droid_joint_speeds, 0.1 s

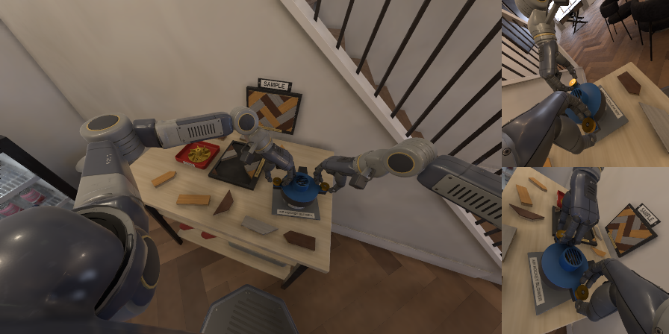R joints 45 95 -93 97 96 -50 -3, 502 -87 114, 0 0 -100, 58 81 0, 30, tips 14 24 124, 24 69 125, 6 69 125, -10 41 59, -21 40 53. L joints 42 91 -90 93 110 -58 -34, 469 65 114, -1 0 -100, -18 98 0, 32, tips 15 -23 125, 24 -70 126, 6 -70 125, -10 -40 62, -22 -39 57. Torso joints 496. Base. Head 20 47. Camera 109 28 557, 64 23 -73, 34 -94 0

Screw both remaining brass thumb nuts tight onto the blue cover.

[-0.21, -0.37, 0.35, -0.62, 0.68, -0.78, -1.86, 0.69, 0.000, 0.000, 0.000, 0.000, 0.000, 0.000, 0.010, 0.005, 0.000, 0.001, -0.004, 0.020, 0.002, -0.006, 0.022, 0.07, 0.55, -0.40, 0.55, -0.79, 0.76, 2.07, 0.67, 0.000, 0.000, 0.000, -0.005, 0.000, -0.010, 0.000, 0.000, 0.000, 0.000, 0.000, 0.000, 0.000, 0.000, 0.000, 0.001, 0.000, 0.000, 0.00, 0.00, 0.00]
